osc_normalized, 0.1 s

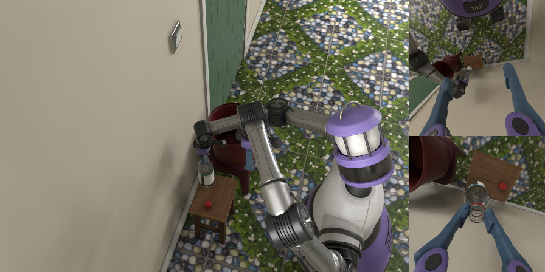R 623 -220 599, 0 0 -100, -4 100 0, 27. L 379 -17 1073, -6 -7 -100, -6 100 -6, 100. Camera 273 665 2177, 20 -52 -83, -95 -31 -4

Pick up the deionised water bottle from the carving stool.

[-0.006, 0.008, 0.092, -0.001, 0.003, 0.008, 1.00, 0.011, 0.041, -0.090, -0.066, 0.068, 0.068, -1.00]
